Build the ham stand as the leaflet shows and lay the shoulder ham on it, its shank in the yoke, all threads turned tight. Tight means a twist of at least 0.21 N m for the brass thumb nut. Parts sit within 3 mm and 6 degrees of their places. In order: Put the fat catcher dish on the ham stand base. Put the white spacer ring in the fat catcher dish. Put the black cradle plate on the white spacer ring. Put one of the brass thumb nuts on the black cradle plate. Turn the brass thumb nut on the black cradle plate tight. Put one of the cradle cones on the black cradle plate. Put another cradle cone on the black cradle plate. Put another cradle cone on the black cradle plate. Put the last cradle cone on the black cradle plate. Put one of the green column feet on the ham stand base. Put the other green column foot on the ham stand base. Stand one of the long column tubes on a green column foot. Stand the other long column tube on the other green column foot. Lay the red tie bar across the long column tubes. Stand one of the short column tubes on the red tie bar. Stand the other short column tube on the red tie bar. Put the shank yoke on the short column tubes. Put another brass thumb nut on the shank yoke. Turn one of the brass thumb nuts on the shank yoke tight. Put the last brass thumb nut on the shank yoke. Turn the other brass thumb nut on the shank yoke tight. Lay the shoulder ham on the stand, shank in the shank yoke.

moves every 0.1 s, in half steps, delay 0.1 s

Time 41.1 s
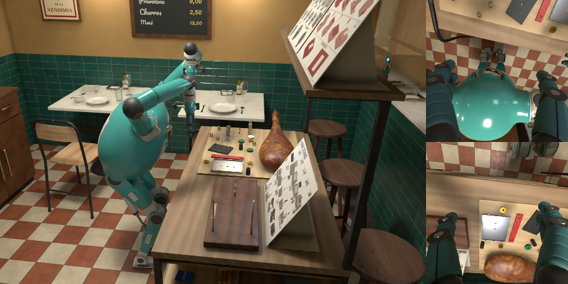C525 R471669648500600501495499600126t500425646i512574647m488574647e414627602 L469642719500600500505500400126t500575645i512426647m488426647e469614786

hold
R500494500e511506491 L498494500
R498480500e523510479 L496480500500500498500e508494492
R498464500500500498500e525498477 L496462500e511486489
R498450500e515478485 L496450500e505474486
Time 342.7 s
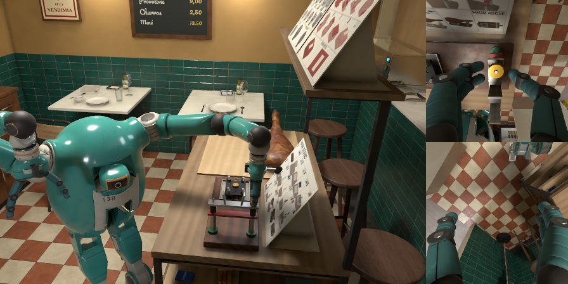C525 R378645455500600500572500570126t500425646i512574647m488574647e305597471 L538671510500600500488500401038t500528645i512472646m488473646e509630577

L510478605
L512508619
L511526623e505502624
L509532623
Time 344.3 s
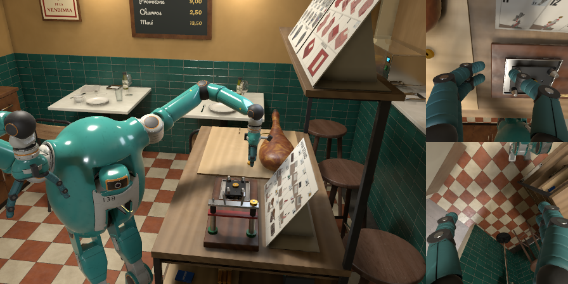C525 R378645455500600500571500570126t500425646i512574647m488574647e305597471 L545690611500600500489500401038t500528645i512473646m488473646e484618653

L510536619e471494524
L510538619
L508542617
L510538605
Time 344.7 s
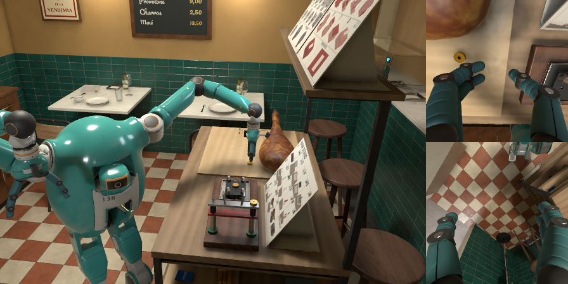C525 R378646455500600500572500570126t500425646i512574647m488574647e305597471 L546698637499600499489499401038t500528645i512473646m488473646e479617657

L508530581502500498500
L505524556
L502512528
L500504508
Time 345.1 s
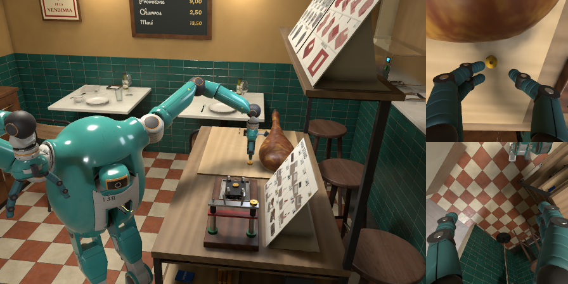C525 R378645455500600500571500570126t500425646i512574647m488574647e305597471 L548704653500600500489500401038t500528645i512473646m488473646e479618657

hold
hold
L500516500
L500532500t500496499i500503499m500503499
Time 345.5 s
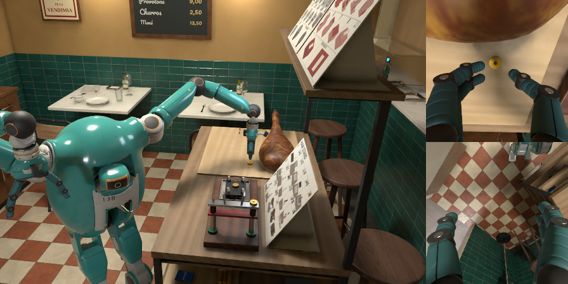C525 R378645455500600500571500570126t500425646i512574647m488574647e305597471 L548704653500600500489500401038t500528645i512473646m488473646e480618657

L500542500t500500501i500500501m500500501
L500544502t500496500i500503500m500503500
L500536500t500501500i500500501m500500501
L500524500t500501500
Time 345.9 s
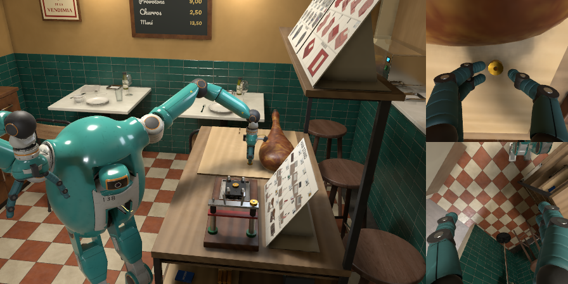C525 R378645455500600500572500570126t500425646i512574647m488574647e305597471 L547713654500600500489500401034t500526645i512474647m488474647e483620655

Li500499500
hold
L500500500
hold
Lt500496500i500505500m500505500
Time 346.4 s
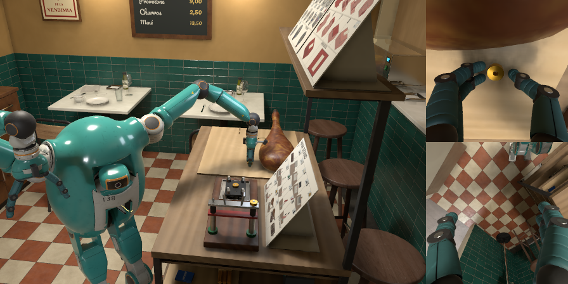C525 R378645455500600500571500570126t500425646i512574647m488574647e305597471 L548715653500600500489500401036t500527645i512474647m488474647e483621655

Lt500495500m500506500
Lt500495500i500505500m500506500
Lt500495500i500506500m500506500
Lt500495500i500505500m500506500
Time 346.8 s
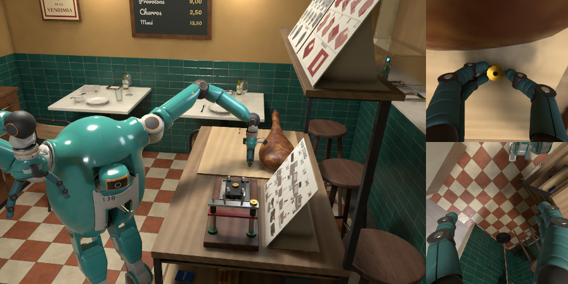C525 R378645455500600500571500570126t500425646i512574647m488574647e305597471 L547716653500600500489500401025t500521645i512479647m488480647e483621655

Lt500495500i500506500m500506500
Lt500499500i500501500m500507500
Lt500497499i500503499m500503499
Lt500492497i500506497m500506497
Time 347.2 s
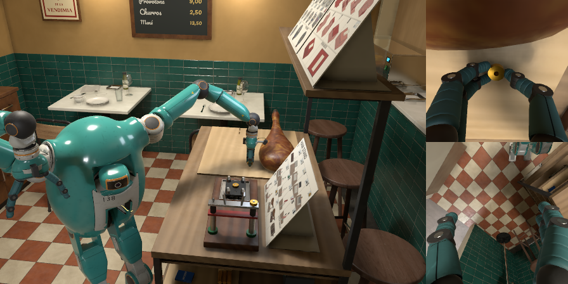C525 R378645455500600500571500570126t500425646i512574647m488574647e305597471 L547715654500600500489500401020t500520646i512482647m488484648e483621655

Lt500491497
L500498500
L500482500t500491497i500506499m500506498
L498466496
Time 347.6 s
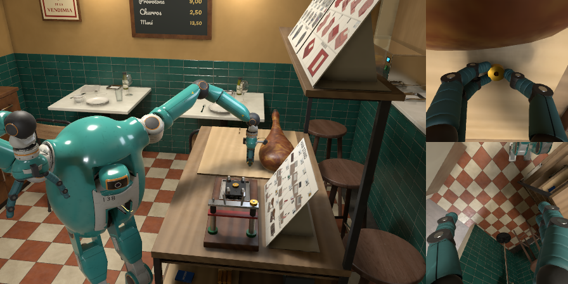C525 R378645455500600500572500570126t500425646i512574647m488574647e305597471 L548714653500600500489500401019t500519646i512482646m488484647e483620655

L491452475
L481446451
L470448422e471484514
L461454402
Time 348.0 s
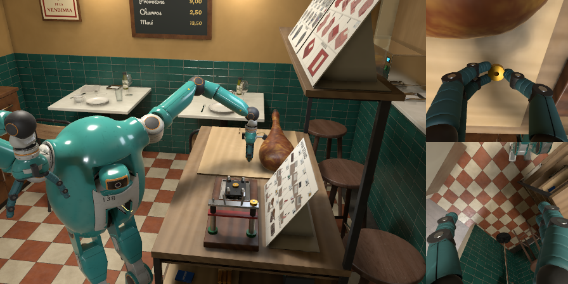C525 R378645455500600500571500570126t500425646i512574647m488574647e305596471 L544704644500600500489500401018t500519645i512482647m488484647e477616658

L458458392
L456462391498498502500t500491496i500508497m500507497
L456462389t500490496m500508497
L458462392t500489496i500509497m500509497
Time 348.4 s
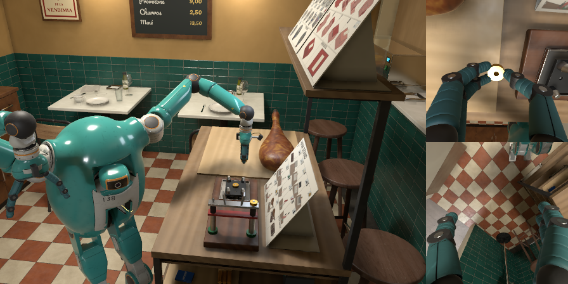C525 R378645455500600500572500570126t500425646i512574647m488574647e306596471 L535695620501600500490500401018t500518645i512483647m488484647e475614658

L458464390500500502500
L456466389
L456468389
L456466387
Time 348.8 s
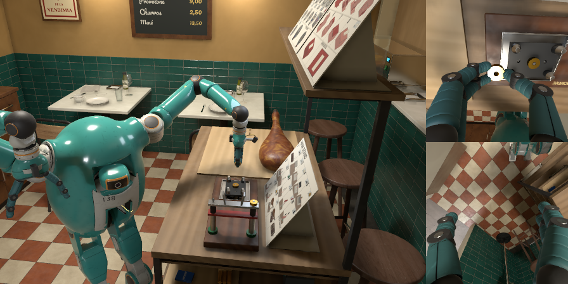C525 R378645455500600500572500570126t500425646i512574647m488574647e306596471 L526688596500600501490501401018t500518645i512483647m488484647e482616654

L456466387
L456468389
L456468389
L458470390e567532418
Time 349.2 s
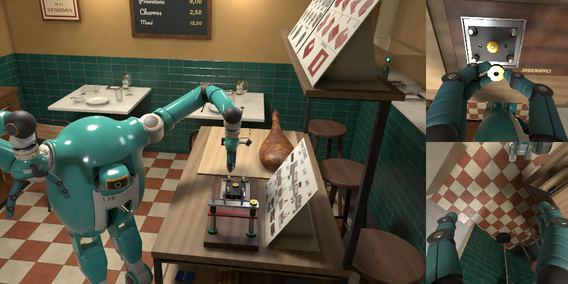C525 R378645455500600500571500570126t500425646i512574647m488574647e306596471 L517680572501600500490500401018t500518645i512483647m488484647e496624643

L458468390500498502500
L456466387
L454470389
L454470389
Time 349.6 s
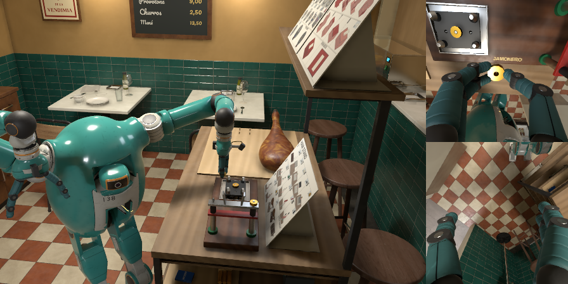C525 R378645455500600500571500570126t500425646i512574647m488574647e306596471 L508674548500600500491500400018t500518645i512483647m488484647e508629620

L456470389
L456472389
L458482394
L461494402e491486399
